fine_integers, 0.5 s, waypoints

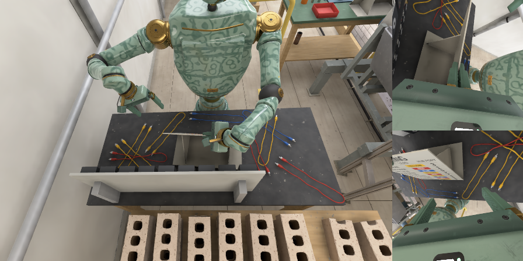R 371 -284 312, -1 35 -94, 5 -93 -35, 110. L 485 -42 270, -46 -54 -70, -86 8 50, 3. Base. Camera 870 -31 969, -51 -6 -86, -1 100 -7
37075,-28406,31190,-27796,-739,-37,11000,48462,-4171,26958,17280,-15959,419,267,0,0,0

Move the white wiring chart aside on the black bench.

37046,-28362,31203,-27801,-740,-40,11000,46842,3167,29168,18726,-14224,1332,0,6,17,1
